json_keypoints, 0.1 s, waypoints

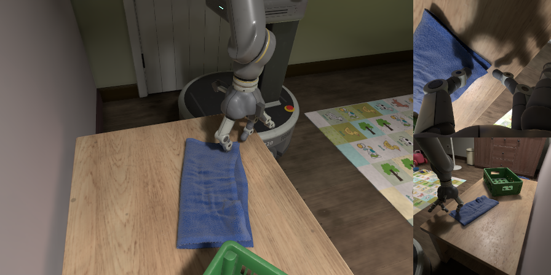R 268 469 36, 1 1 -100, -94 -35 -1, 46, tips 0 -36 176, 30 125 157, 0 34 178, -30 122 159. Camera 561 939 534, -29 -68 -67, -93 37 3
{"arm": {"points": [267.2, 468.4, 156.3, 299.1, 480.6, 36.6, 237.4, 457.5, 36.0], "thumb": [0.0, -35.6, 176.0], "index": [30.3, 124.8, 156.8], "middle": [0.0, 33.5, 178.1], "ring": [-30.3, 122.4, 159.1]}}

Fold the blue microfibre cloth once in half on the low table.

{"arm": {"points": [267.2, 468.7, 150.0, 299.5, 481.3, 30.4, 237.2, 458.0, 29.6], "thumb": [0.0, -35.7, 176.3], "index": [30.3, 124.6, 157.5], "middle": [0.0, 33.9, 177.7], "ring": [-30.3, 125.1, 156.5]}}
